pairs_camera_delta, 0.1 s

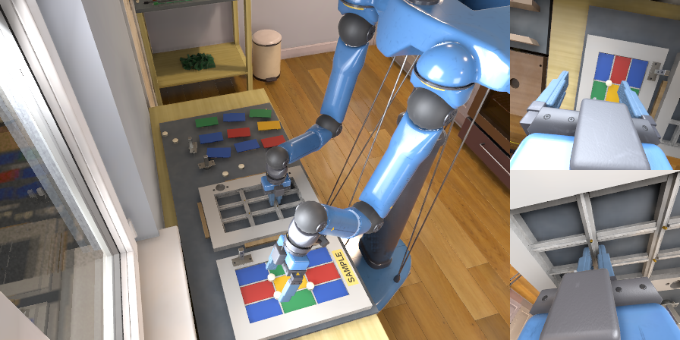R 72 111 1445, 0 67 74, -96 21 -19, 15. L 61 289 1028, -31 81 50, -28 -58 76, 94. Base. Camera 1152, -1 -69 -72

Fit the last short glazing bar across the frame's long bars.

R: position x=-7 y=+13 z=+11 rotation rx=+0.1 ry=+1.5 rz=-1.4 grip=-15 | L: position x=-3 y=+2 z=+1 rotation rx=+0.1 ry=+0.1 rz=-0.1 | base forward=+0 left=+0 turn_left=+0.0
